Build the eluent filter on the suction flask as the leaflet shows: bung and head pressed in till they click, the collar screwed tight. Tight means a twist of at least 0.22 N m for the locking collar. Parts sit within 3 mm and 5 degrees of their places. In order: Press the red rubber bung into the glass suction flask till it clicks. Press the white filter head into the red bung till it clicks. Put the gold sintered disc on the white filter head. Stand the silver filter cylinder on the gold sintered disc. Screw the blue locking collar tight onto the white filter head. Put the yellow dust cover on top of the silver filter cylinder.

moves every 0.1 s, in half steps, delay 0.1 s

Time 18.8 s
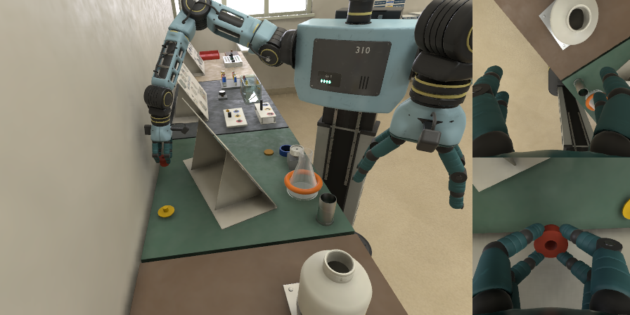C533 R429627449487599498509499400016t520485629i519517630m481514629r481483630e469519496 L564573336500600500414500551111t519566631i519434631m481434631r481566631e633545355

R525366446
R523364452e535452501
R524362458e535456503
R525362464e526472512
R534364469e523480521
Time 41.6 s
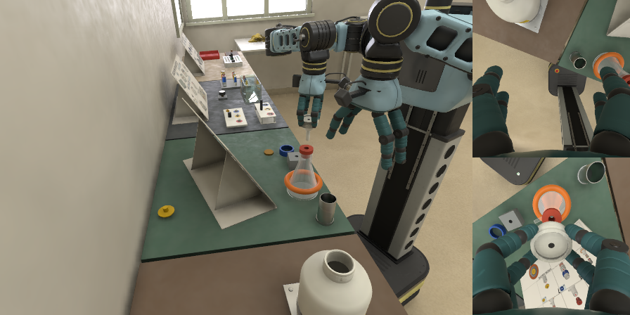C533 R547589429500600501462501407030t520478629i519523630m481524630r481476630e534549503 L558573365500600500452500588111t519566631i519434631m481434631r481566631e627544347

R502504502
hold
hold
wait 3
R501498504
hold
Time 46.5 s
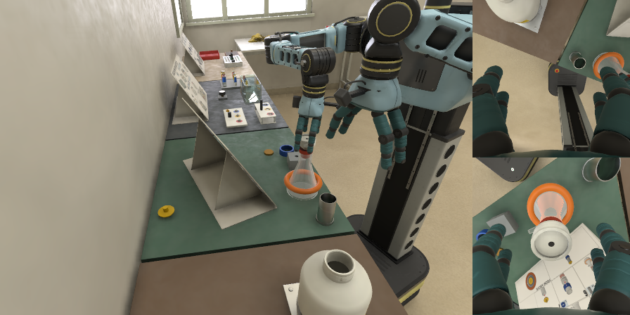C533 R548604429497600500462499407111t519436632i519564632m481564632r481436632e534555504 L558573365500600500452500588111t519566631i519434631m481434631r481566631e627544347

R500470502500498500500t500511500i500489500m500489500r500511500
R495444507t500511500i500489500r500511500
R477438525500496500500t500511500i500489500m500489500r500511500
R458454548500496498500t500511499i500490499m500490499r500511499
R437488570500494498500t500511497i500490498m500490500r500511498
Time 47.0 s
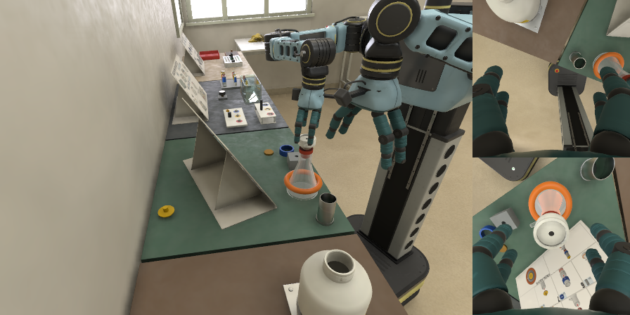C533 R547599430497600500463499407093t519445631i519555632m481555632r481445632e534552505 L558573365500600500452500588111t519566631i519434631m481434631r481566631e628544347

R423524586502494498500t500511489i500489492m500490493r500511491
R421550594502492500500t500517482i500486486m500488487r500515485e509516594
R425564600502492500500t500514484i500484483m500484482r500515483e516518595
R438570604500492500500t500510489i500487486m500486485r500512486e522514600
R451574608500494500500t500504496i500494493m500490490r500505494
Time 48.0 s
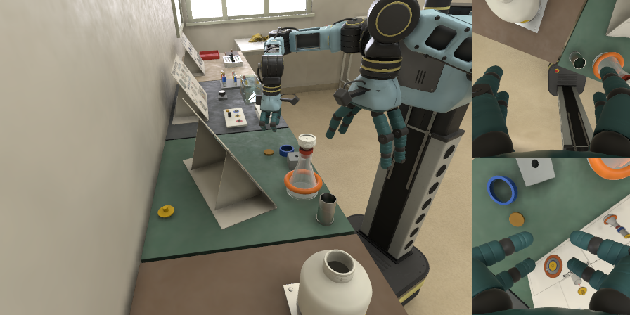C533 R524616468499600499472499404037t519474610i519527612m481527612r481473612e543557545 L558573365500600500452500587111t519566631i519434631m481434631r481566631e627545347

R510598598502492498500
R509610577t500497501
R506616558500494498500t500499501
R505604538500494500500
R505582521
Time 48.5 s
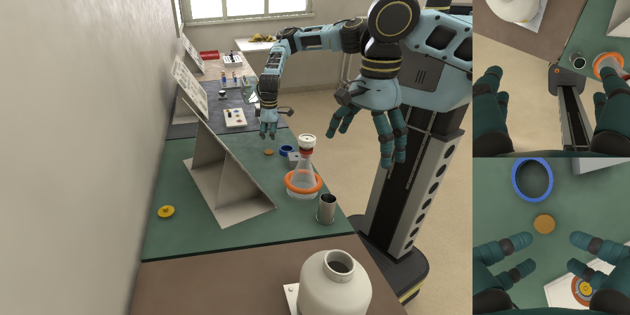C533 R525636488500600500478500403036t519474610i519526611m481526611r481474610e552559557 L558572365500600500452500587111t519566631i519434631m481434631r481566631e627545347

R505552509
R502524502500498502500
hold
R502500500
hold
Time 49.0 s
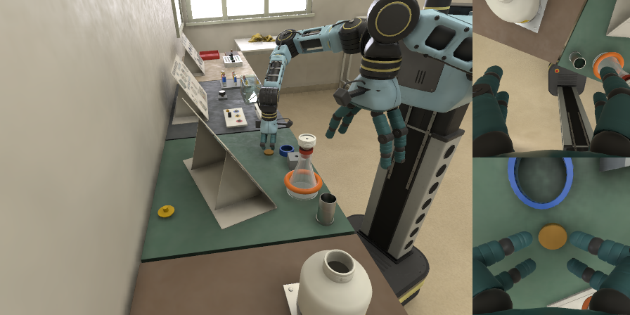C533 R526650492500600500481500402037t519474611i519526611m481526611r481474610e552562556 L558573365500600500452500588111t519566631i519434631m481434631r481566631e627545347

hold
hold
hold
R502498498
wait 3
R502516498
R504534497e490508483
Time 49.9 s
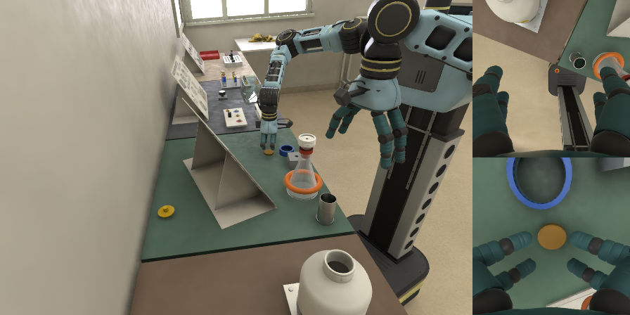C533 R526650492500600500480500402037t519474611i519526611m481526611r481474610e552562556 L558573365500600500452500588111t519566631i519434631m481434631r481566631e627545347

R504540497
R502534498
R502522500
R502510500
hold
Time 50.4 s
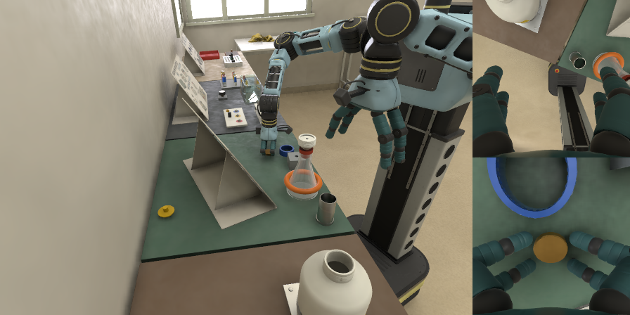C533 R526657491500600500480500402037t519474611i519526611m481526611r481474610e551564553 L558573365500600500452500588111t519566631i519434631m481434631r481566631e627544347

hold
hold
Rt500504499i500496499m500495499r500505499
Rt500510499i500490499m500489499r500511499
hold
Rt500509499i500489499m500491499r500508499
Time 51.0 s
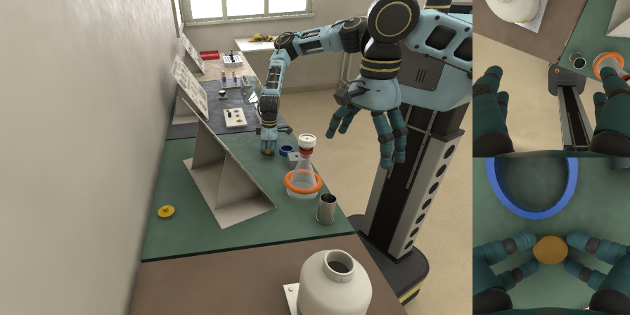C533 R526657491500600500481500402026t519480610i519521610m481520610r481480610e551564553 L558573365500600500452500587111t519566631i519434631m481434631r481566631e627544347

Rt500506499i500494499m500494499r500506499
Rt500503499i500499499m500497499r500501499
Rt500506495i500491493m500491493r500509493
Rt500511490i500483486m500483486r500517486
Rt500515486i500478479m500478479r500522480
Rt500514489i500479482m500479482r500520483
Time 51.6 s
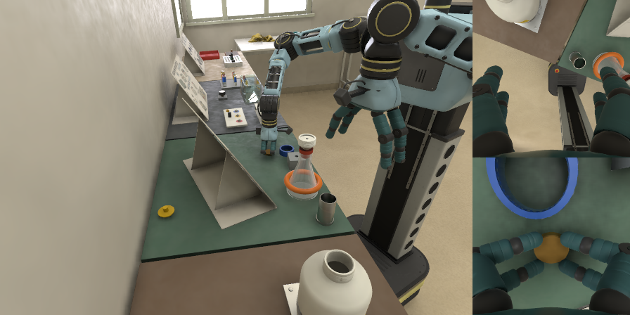C533 R526657491500600500481500402017t519484609i519517610m481516610r481484609e551564553 L558573365500600500452500588111t519566631i519434631m481434631r481566631e627544347

Rt500511491i500483486m500483486r500517487
Rt500511492i500483487
R502494500
R502470500
R502440498
R505408489
R511388478t500512491i500481484m500481484r500518485
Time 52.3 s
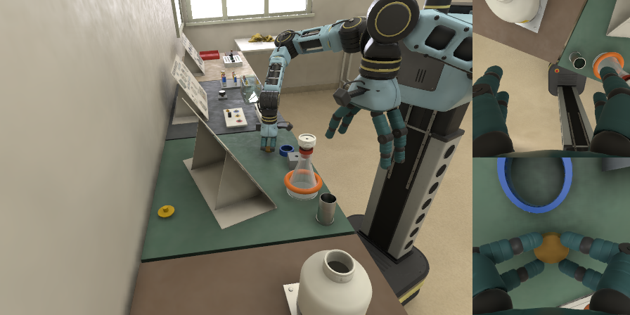C533 R526651491500600500481500402017t519484609i519517610m481516610r481484609e551562554 L558573365500600500452500588111t519566631i519434631m481434631r481566631e627544347

R515378464t500513489i500479482m500480482r500520483
R519378451t500515488i500478480m500478480r500521481
R525384436
R530390425
R534400414e456492444
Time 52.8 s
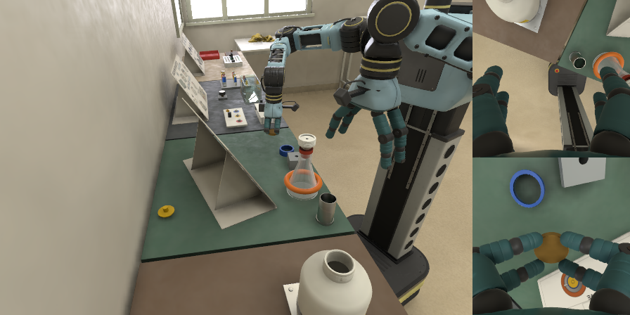C533 R529627482499600500480500402017t519484609i519517610m481516610r481484609e551558555 L558573365500600500452500587111t519566631i519434631m481434631r481566631e627544347

R535406408e449488426
R538414400
R540420395
R541426393
R541432389
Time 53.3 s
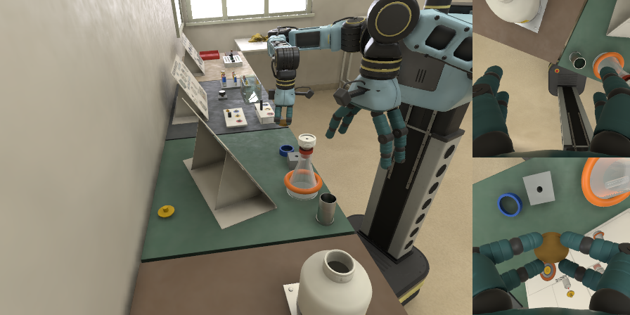C533 R536608462500600500480500402017t519484609i519517610m481516610r481484609e541556540 L558573365500600500452500588111t519566631i519434631m481434631r481566631e627544347

R544438387
R544444387e476480374
R544458387e485480381
R541476393
R533504419
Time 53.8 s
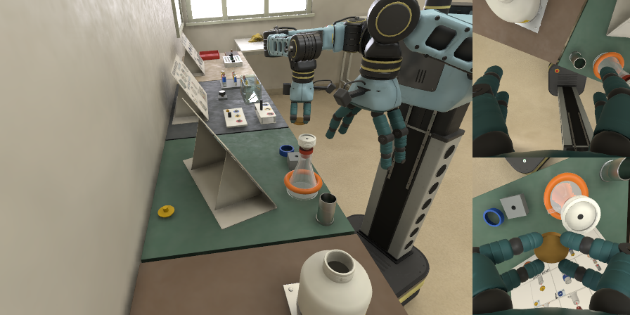C533 R543597440500600501480501402017t519484609i519517610m481516610r481484609e534552515 L558573365500600500452500588111t519566631i519434631m481434631r481566631e627544347

R523524448
R513526476
R505518491
Rt500514490m500478479
Rt500512492i500481484m500481483r500518485
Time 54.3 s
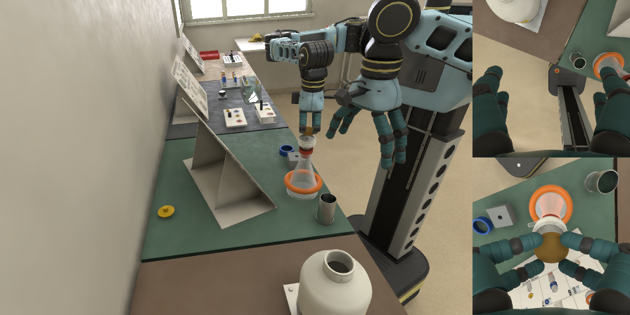C533 R547600429500600501480501402017t519484609i519517610m481516610r481484609e534553503 L558573365500600500452500588111t519566631i519434631m481434631r481566631e627545347

Rt500510493i500483486m500483485r500516487
hold
hold
R501498504
hold
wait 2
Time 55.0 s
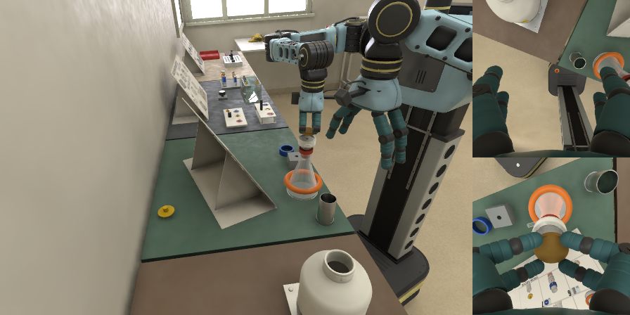C533 R547600429500600500480500402017t519484609i519517610m481516610r481484609e534554504 L558573365500600500452500588111t519566631i519434631m481434631r481566631e627545347

R503514506
R503526508
R503532508
R501528506
R500520502
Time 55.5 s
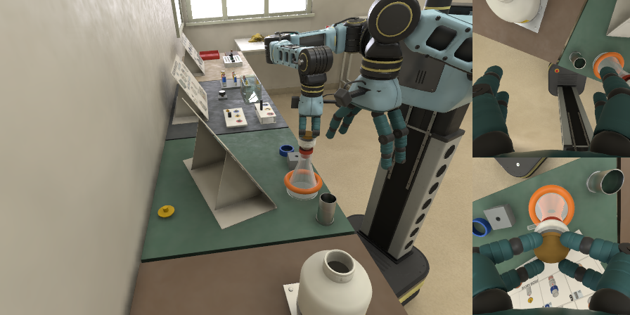C533 R548604429500600500480500402017t519484609i519517610m481516610r481484609e534555504 L558573365500600500452500588111t519566631i519434631m481434631r481566631e627545347

R500510502
hold
Rt500511493i500481484m500481483r500518485
Rt500513492i500479482m500480481r500520483
Rt500514490i500478479m500478478r500521480
Rt500507496i500487491m500487491r500512492 L514490496
R502498502t500499500i500500499m500501500r500499500 L534472487e531474488
R502496502t500498500i500502500m500502500r500498500 L557452474e556452480
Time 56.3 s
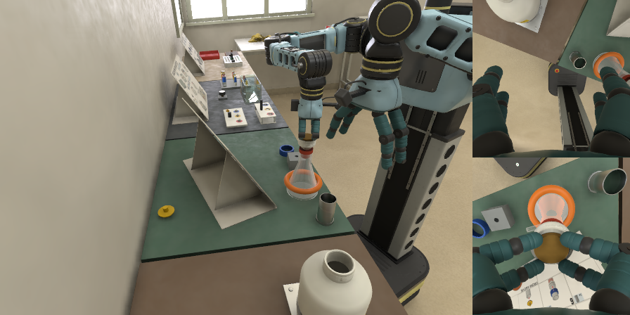C533 R547606429500600500481500402017t519484609i519517610m481516610r481484609e534556505 L558572365500600500452500588111t519566631i519434631m481434631r481566631e628544347

Rt500495500i500505500m500505500r500495500 L578436465e579440476
Rt500490501i500510501m500510501r500490501 L584434464e580440482
Rt500491501m500509501 L574442469e569454488
R502486498t500494501i500506501r500494501 L553458478e548468495
R504464487t500498501 L529476488e524482499
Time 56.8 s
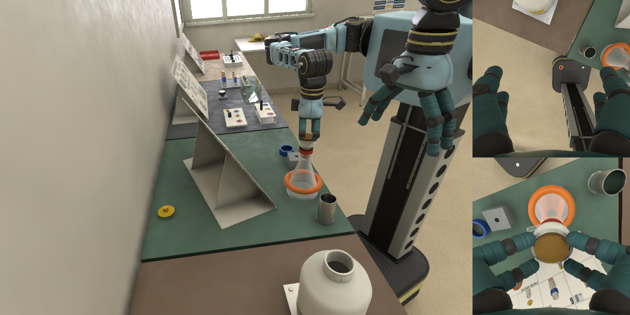C533 R548606429500600500480500402033t519475610i519524610m481524610r481476610e534556505 L572561358499600500452500588111t519566631i519434631m481434631r481566631e642534343

R512454460
R525458422
R535478392
R541500375
R541532379
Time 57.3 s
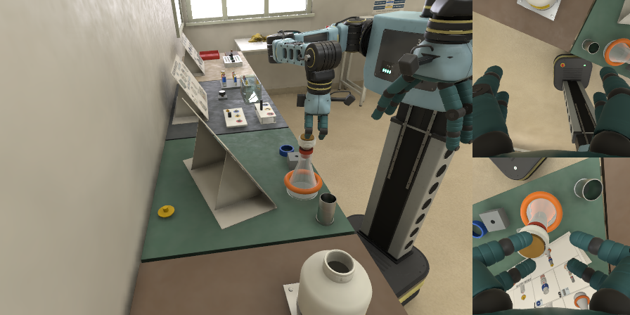C533 R550599419500600501480501402037t519474611i519526611m481526611r481474611e536553493 L576559356500600500452500588111t519566631i519434631m481434631r481566631e645532342

R536568396498500500500e549522402
R527600421e544536427
R519620447
R512620470
R506604485
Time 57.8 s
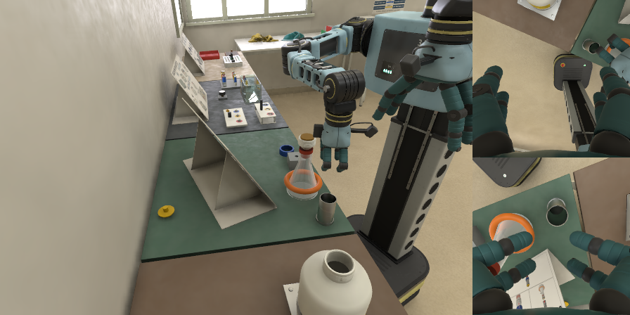C533 R557613398501600502480502402037t519474611i519526611m481526611r481474611e546557473 L576559356500600500452500588111t519566631i519434631m481434631r481566631e645532342

R503574495
R502542500
hold
hold
R501500504
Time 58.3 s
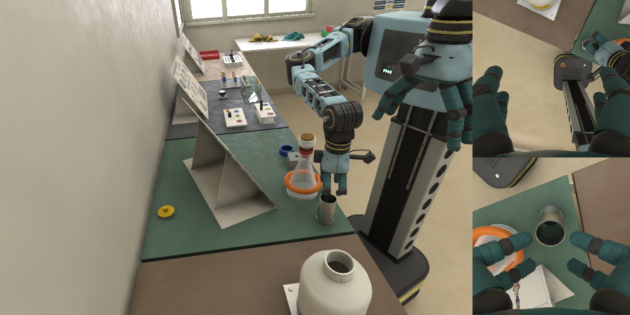C533 R558628395500600501480501402037t519474611i519526611m481526611r481474611e549564471 L576559356500600500452500588111t519566631i519434631m481434631r481566631e645532342

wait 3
L503498506
L503496506
hold
hold
L501498504
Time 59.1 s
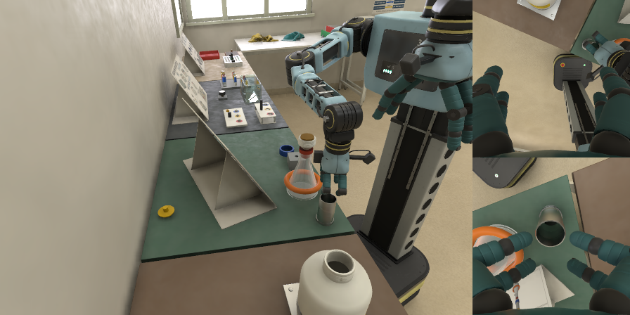C533 R558628395500600500480500402037t519474611i519526611m481526611r481474611e548564471 L576558356500600500452500587111t519566631i519434631m481434631r481566631e645532342

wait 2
Rt500498502i500502502m500502502r500498502
Rt500490512i500510512m500510512r500489512
Rt500477519i500525519m500525519r500475519
Rt500469517i500533518m500533518r500467518
Rt500474509i500529510m500529510r500471510
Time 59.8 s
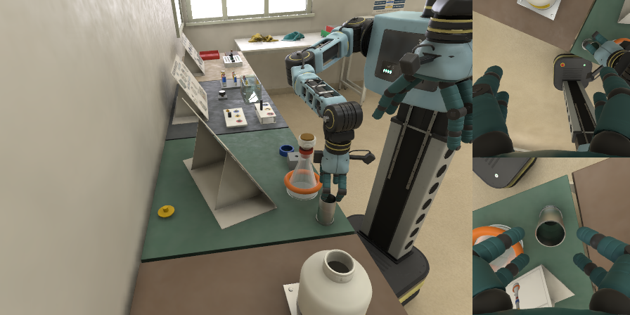C533 R558628395500600500480500402068t519457626i519542625m481541625r481459625e548564471 L576558356500600500452500587111t519566631i519434631m481434631r481566631e645532342

hold
Rt500492500i500509500m500509500r500491500
hold
hold
R501524504t500512500i500488500m500488500r500512500
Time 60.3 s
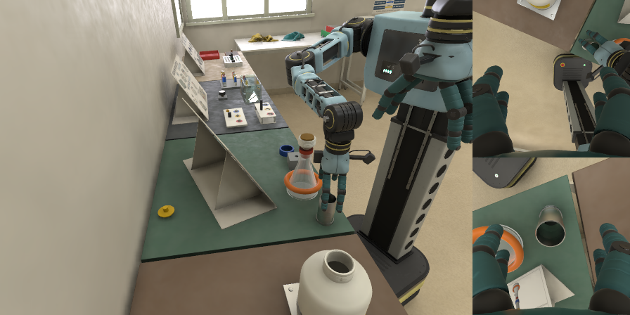C533 R558628395500600500480500402112t519434631i519566631m481566631r481434631e548564471 L576558356500600500452500587111t519566631i519434631m481434631r481566631e645532342

R501548504t500512500
R501568504t500511500m500489500r500511500
R501572504t500510499i500490499m500490499r500510499
R501564504t500511500i500490500m500489500r500511500
R503550504t500511500i500489500m500489500r500511500
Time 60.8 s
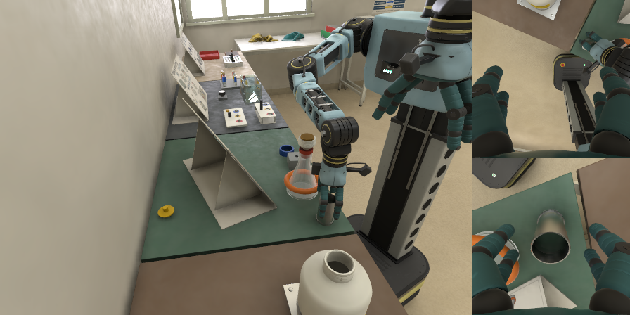C533 R558639396500600501480501402085t519450631i519552631m481551631r481449631e550569471 L576558356500600500452500587111t519566631i519434631m481434631r481566631e645532342

R501530504t500510500i500489500m500488500r500512500
R501514504t500504500i500490500m500496500r500504500
Rt500504500i500496500m500496500r500505500
Rt500501500i500500499m500499500r500501500
Rt500508499i500490499m500487499r500513499
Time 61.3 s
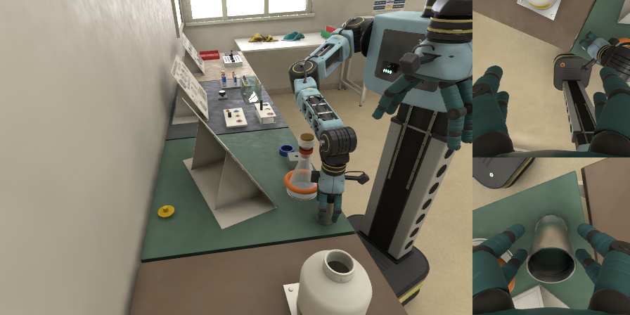C533 R558644396500600500481500402062t519461631i519539631m481540631r481460631e552572470 L576558356500600500452500587111t519566631i519434631m481434631r481566631e645532342

Rt500501500i500498500m500497500r500502500
Rt500509499i500486499m500487499r500513499
Rt500509500i500492500m500492500r500508500
Rt500512500i500488500m500488500r500512500
Rt500512500i500489500m500488500r500512500
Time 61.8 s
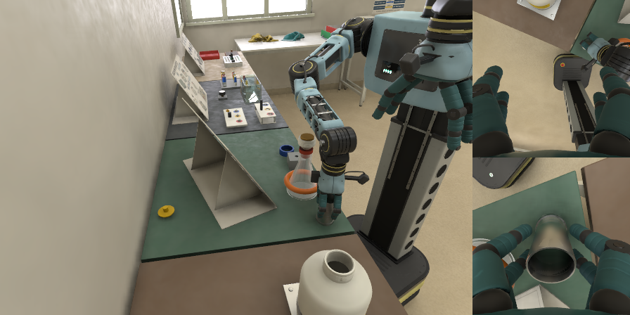C533 R558644396500600500480500402040t519472631i519528631m481528631r481472631e552572470 L576558356500600500452500587111t519566631i519434631m481434631r481566631e645532342

Rt500507500i500492500m500493500r500508500
Rt500511496i500482494m500482494r500518494
Rt500520491i500469485m500469485r500530485
Rt500525488i500462479m500462478r500536479
Rr500535480
Rm500464480
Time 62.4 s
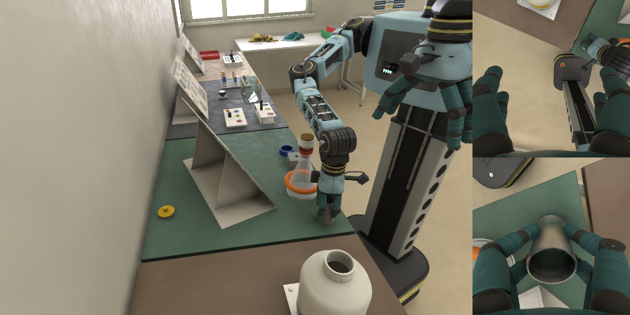C533 R558644396500600500480500402026t520480630i519521630m481520630r481480630e552572470 L576558356500600500452500587111t519566631i519434631m481434631r481566631e645532342

R503482504e496486499
R503452504t498521491
R501418504
R499386506t498523490i500462478m500463478r500536479
R499368510t499524488i500460475m500461475r500538476
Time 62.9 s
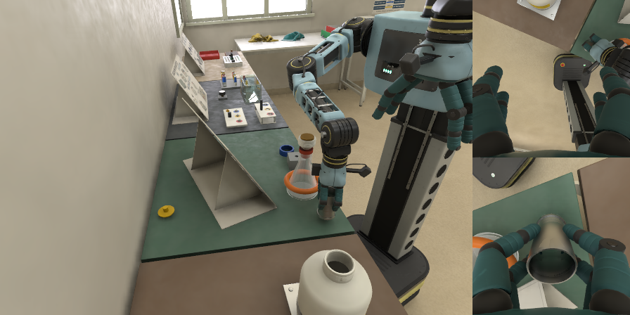C533 R558636396500600500480500402025t520480629i519521630m481520630r481480630e550569471 L576558356500600500452500587111t519566631i519434631m481434631r481566631e645532342

R498358514m500461476e476436514
R497358519i500460476e478436515
R494358525t498524489i500461476e480434515
R491362538e478438527
R485366551
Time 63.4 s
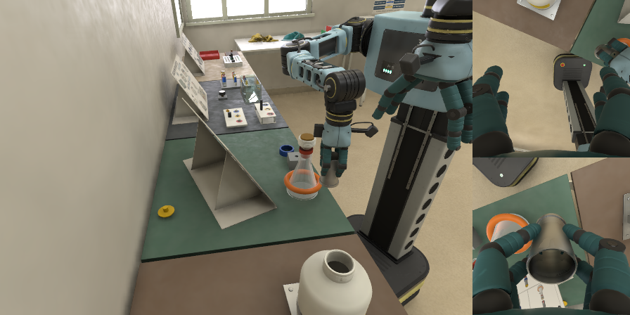C533 R557608399500600500480500402024t520481629i519521630m481520630r481481630e545557474 L576558356500600500452500587111t519566631i519434631m481434631r481566631e645532342

R480380570
R474398589
R469422608e465462592
R464444618e467462608
R468472612e474476603
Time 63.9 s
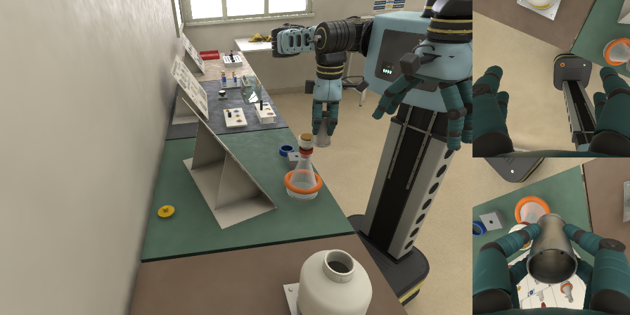C533 R552587413500600499481499402024t520481629i519521630m481520630r481481630e538547487 L576558356500600500452500587111t519566631i519434631m481434631r481566631e645532342

R474500589e483496581
R484514559e491504552
R492514531
hold
hold
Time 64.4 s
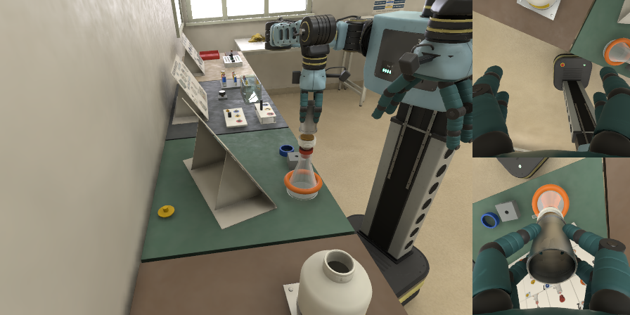C533 R547586429500600500480500402024t520481629i519521630m481520630r481481630e534545503 L576558357500600500452500587111t519566631i519434631m481434631r481566631e645532342

hold
hold
R503508504498500500500t498523490i501461476m501461476r501538476
R505520503i501461476m501461476r501538476
R505524503i501461476m501461476r501538476
R504524501498500500500i501461476m501461476r501538476
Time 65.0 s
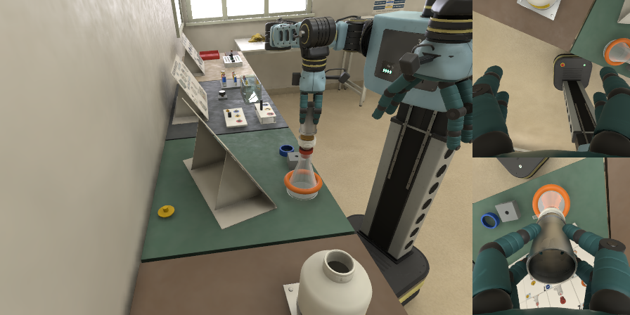C533 R547588429500600500480500402024t520481629i519521630m481520630r481481630e534545504 L576558356500600500452500587111t519566631i519434631m481434631r481566631e645532342

R502520502i501461476m501461476r501538476
R503516504i501461476m501461476r501538476
Ri502461476m502461476r502538476
Ri502461476m502461476r502538476
R500500502i502461476m502461476r502538476
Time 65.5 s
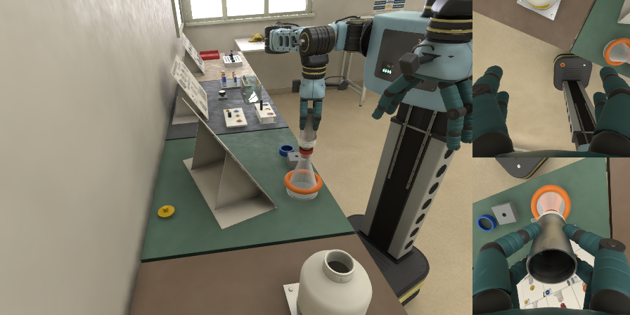C533 R548592429500600499480499402024t520481629i519521630m481520630r481481630e534548505 L576558356500600500452500587111t519566631i519434631m481434631r481566631e645532342

Ri502461476m502461476r502538476
Ri502461476m502461476r502538476
Ri502461476m502461476r502538476
R502500502t499512496i501478491m501478491r501522491
Rt500500501i500500501m500501500r500500501
Rt500498500i500502500m500502500r500498500
Rt500496500i500504500m500504500r500496500
R500500502t499489500i500510500m500511500r500489500
